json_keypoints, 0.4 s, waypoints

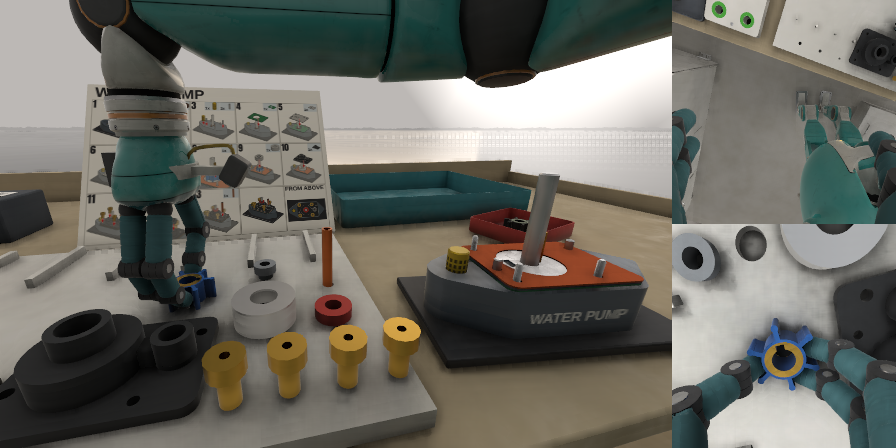R 498 -30 37, -1 0 -100, -88 48 0, 21, tips 0 -21 145, 12 21 146, -12 13 146. L 344 275 398, 0 0 -100, 0 -100 0, 126, tips 0 75 145, 12 -74 147, -12 -74 147. Base. Head -29 18. Camera 190 -45 188, 83 -45 -31, -48 -88 0
{"right": {"points": [498.6, -29.6, 157.0, 516.0, -39.7, 36.9, 479.9, -19.9, 37.1], "thumb": [0.0, -21.3, 145.1], "index": [11.5, 21.1, 146.3], "middle": [-11.5, 12.9, 146.0]}, "left": {"points": [343.9, 275.6, 517.6, 344.0, 202.4, 397.6, 343.7, 348.5, 397.5], "thumb": [0.0, 75.1, 145.4], "index": [11.5, -74.1, 146.5], "middle": [-11.5, -74.1, 146.5]}, "base": [0.0, 0.0, 0.000], "head": [-0.499, 0.319]}

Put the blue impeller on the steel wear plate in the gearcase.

{"right": {"points": [461.9, -101.5, 222.1, 472.4, -108.1, 102.0, 449.8, -95.1, 102.1], "thumb": [0.0, -13.5, 142.8], "index": [11.5, 14.2, 144.4], "middle": [-11.5, 8.0, 144.1]}, "left": {"points": [343.8, 275.5, 517.7, 343.9, 202.4, 397.8, 343.6, 348.5, 397.7]}, "base": [0.1, 0.0, 0.000], "head": [-0.496, 0.317]}
